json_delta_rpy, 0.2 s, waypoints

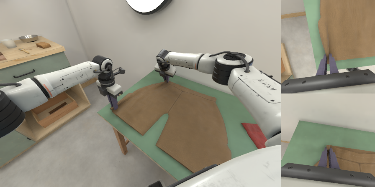R 676 -432 23, 27 -42 -87, -84 -54 0, 8. L 549 -16 26, 0 -1 -100, -84 -54 1, 10. Base. Head -20 43. Camera 148 -28 475, 69 -25 -68, -34 -94 0

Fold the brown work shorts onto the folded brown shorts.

{"right": {"position": {"x": -4.2, "y": -2.7, "z": 14.0}, "rotation": {"roll": -0.1, "pitch": 0.0, "yaw": 0.0}}, "left": {"position": {"x": -6.7, "y": -3.9, "z": 25.0}, "rotation": {"roll": 0.0, "pitch": 0.1, "yaw": 0.0}, "grip": 0.05}, "base": {"forward": -0.1, "left": 0.1, "turn_left": 0.0}}
